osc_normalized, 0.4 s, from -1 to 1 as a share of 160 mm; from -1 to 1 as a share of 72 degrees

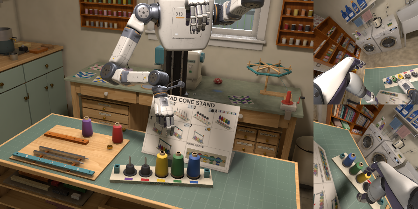R 537 -172 189, 1 0 -100, 100 8 1, 62, tips 15 8 125, 24 85 126, 7 85 126, -10 40 65, -22 39 59. L 557 -96 635, 0 0 -100, -100 0 0, 96, tips 15 12 123, 21 -106 124, 4 -106 125, -13 -107 122, -28 -104 102. Base. Camera 1734 -419 840, -90 15 -40, 16 99 2

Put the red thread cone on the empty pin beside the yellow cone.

[-0.494, -0.278, -0.019, -0.005, 0.003, -0.053, -0.30, 0.000, 0.000, 0.000, 0.000, 0.000, 0.000, 0.000, 0.000, 0.000, 0.000, 0.000, 0.000, 0.000, 0.000, 0.000, 0.000, 0.000, 0.000, 0.000, 0.000, 0.000, -1.00, 0.000, 0.000, 0.000, 0.000, 0.000, 0.000, 0.000, 0.000, 0.000, 0.000, 0.000, 0.000, 0.000, 0.000, 0.000, 0.000, 0.000, 0.000]
